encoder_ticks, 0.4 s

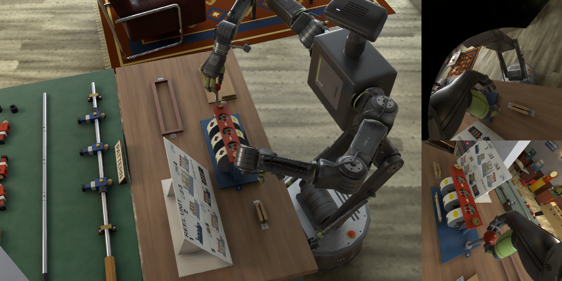R joints 131 71 -128 120 94 -49 14, 439 -250 1068, 0 0 -100, 83 56 0, 29, tips 15 25 124, 24 69 125, 6 69 125, -11 43 55, -22 42 51. L joints 100 43 -92 75 132 -109 -105, 447 232 1099, 1 -1 -100, 82 57 0, 35, tips 15 -22 124, 24 -72 125, 7 -72 125, -10 -40 66, -21 -39 59. Torso joints 456. Base. Camera 883 1036 2392, -19 -60 -77, -94 35 -4
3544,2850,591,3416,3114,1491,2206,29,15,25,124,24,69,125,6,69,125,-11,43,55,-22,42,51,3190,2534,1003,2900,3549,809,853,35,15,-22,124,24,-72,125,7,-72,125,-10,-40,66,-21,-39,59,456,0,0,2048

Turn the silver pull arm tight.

3418,2792,748,3511,2814,1231,2867,14,16,41,120,23,61,123,6,62,122,-11,43,55,-22,42,50,3189,2534,1003,2898,3548,809,852,35,15,-22,124,24,-72,125,7,-72,125,-10,-40,66,-21,-39,59,456,0,0,2048
